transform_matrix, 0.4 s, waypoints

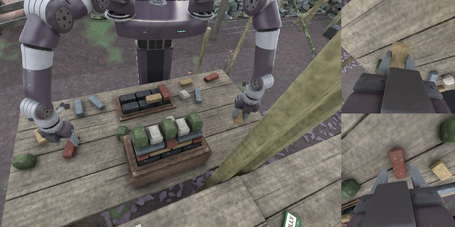R 475 -471 857, 0 0 -100, -19 -98 0, 61. L 490 306 882, 0 1 -100, -45 -90 -1, 39. Base. Camera 878 -183 1513, -58 20 -79, 23 97 8
right matrix: 0.981 -0.193 -0.002 0.475 -0.193 -0.981 0.002 -0.471 -0.002 -0.002 -1.000 0.857; gripper: 0.061
left matrix: 0.895 -0.446 0.000 0.490 -0.446 -0.895 0.011 0.306 -0.005 -0.010 -1.000 0.882; gripper: 0.039
base: 0.000 0.000 0.000

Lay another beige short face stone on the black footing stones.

right matrix: 0.981 -0.193 -0.001 0.475 -0.193 -0.981 0.002 -0.471 -0.002 -0.002 -1.000 0.857
left matrix: 0.727 -0.687 -0.009 0.410 -0.687 -0.727 0.006 0.185 -0.011 0.001 -1.000 0.892; gripper: 0.030
